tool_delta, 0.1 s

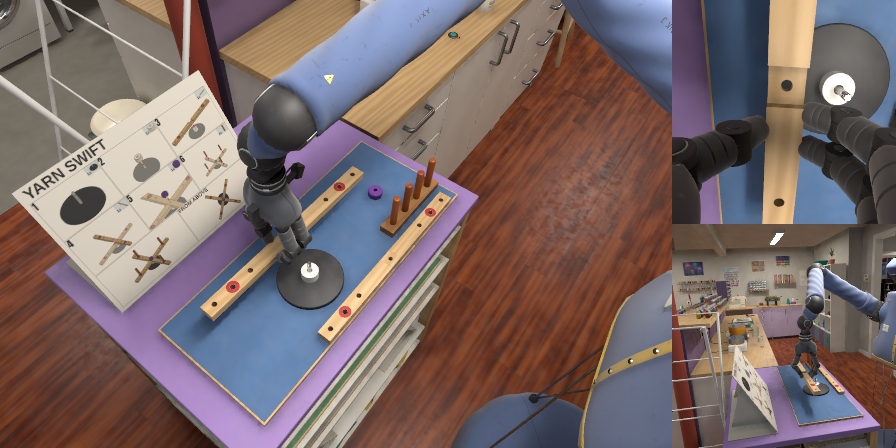R -111 790 524, -1 100 0, 78 1 -63, 23, tips 0 -23 176, 15 23 178, -15 23 178. Camera 908, 0 81 59, 100 0 0

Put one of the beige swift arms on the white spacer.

R493537500499501500485t500528487i500475490m500476490
